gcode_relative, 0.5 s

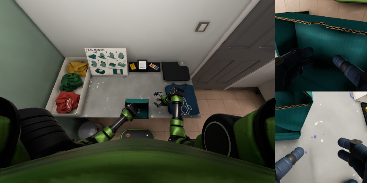R 424 -160 162, 42 49 -76, 89 -8 44, 58, tips 0 -38 145, 12 37 146, -12 36 146. L 335 14 67, 19 -40 -89, 5 91 -40, 33, tips 0 29 147, 12 -21 147, -12 -21 147. Base. Head 0 65. Camera 92 0 1021, 43 0 -90, 0 -100 0

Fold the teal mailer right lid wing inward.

T1 G91 G1 X74.4 Y-64.6 Z23.6 A-18.0 B-4.9 C43.0 S57.8
T2 G91 G1 X-13.5 Y73.9 Z23.5 A12.4 B-0.3 C1.7 S26.0
T2 M100 (thumb) 0.0 -1.2 -0.3
